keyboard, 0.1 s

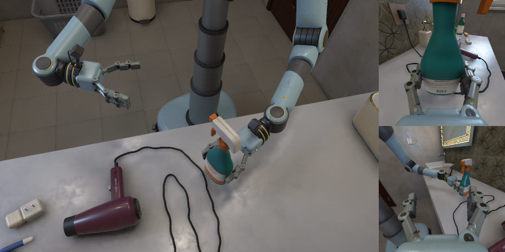R -126 550 502, 99 6 -11, -12 4 -99, 104. L 94 684 324, -78 17 -61, -62 1 79, 79. Camera 797, 3 83 56, 100 -3 0

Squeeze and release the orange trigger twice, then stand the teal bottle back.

L> d15 f1 s9 q4 x3
